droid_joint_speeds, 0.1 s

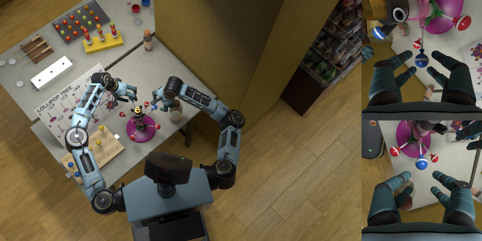R joints 66 30 -55 98 69 -98 35, 519 -81 234, 17 22 -96, 90 36 24, 40, tips 18 -28 131, 19 28 131, -19 27 131, -19 -28 131. L joints 94 20 -103 54 -51 72 97, 594 54 205, -7 -51 -86, 30 81 -50, 36, tips 18 26 131, 19 -26 131, -19 -19 129, -19 19 129. Torso joints 636. Base. Camera -233 55 1897, 36 -11 -93, -24 -97 3

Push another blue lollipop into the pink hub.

[0.00, 0.00, 0.00, 0.00, 0.00, 0.00, 0.00, 0.64, 0.000, 0.000, 0.000, 0.000, 0.000, 0.000, 0.000, 0.000, 0.000, 0.000, 0.000, 0.000, 0.09, -0.08, 0.06, -0.29, 0.05, 0.25, -0.10, 0.66, 0.000, 0.000, 0.000, 0.000, 0.000, 0.000, 0.000, 0.000, 0.000, 0.000, 0.010, 0.003, 0.000, 0.000, 0.000, 0.00]
